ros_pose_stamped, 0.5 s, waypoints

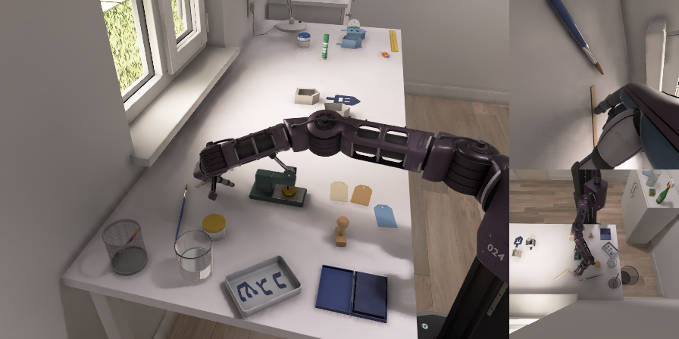R 438 -634 17, -59 -22 -78, 52 -84 -16, 56, tips 13 -11 103, 13 80 106, 6 37 62, -8 33 55, -18 32 49. Camera 788 198 737, -39 -69 -60, -87 50 -1
pose: {position: {x: 0.4383, y: -0.6339, z: 0.0174}, orientation: {x: 0.900, y: 0.283, z: -0.331, w: 0.017}}
gripper: {position: 0.0565}
thumb: {thumb_x: 0.0130, thumb_y: -0.0107, thumb_z: 0.1031}
index: {index_x: 0.0126, index_y: 0.0798, index_z: 0.1063}
middle: {middle_x: 0.0055, middle_y: 0.0369, middle_z: 0.0621}
ring: {ring_x: -0.0084, ring_y: 0.0334, ring_z: 0.0553}
little: {little_x: -0.0179, little_y: 0.0323, little_z: 0.0495}

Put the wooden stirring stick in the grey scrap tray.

pose: {position: {x: 0.4648, y: -0.5682, z: 0.0174}, orientation: {x: 0.921, y: 0.330, z: -0.199, w: -0.051}}
gripper: {position: 0.0561}
thumb: {thumb_x: 0.0130, thumb_y: -0.0108, thumb_z: 0.1036}
index: {index_x: 0.0156, index_y: 0.0805, index_z: 0.1063}
middle: {middle_x: 0.0055, middle_y: 0.0365, middle_z: 0.0617}
ring: {ring_x: -0.0087, ring_y: 0.0334, ring_z: 0.0548}
little: {little_x: -0.0176, little_y: 0.0323, little_z: 0.0493}
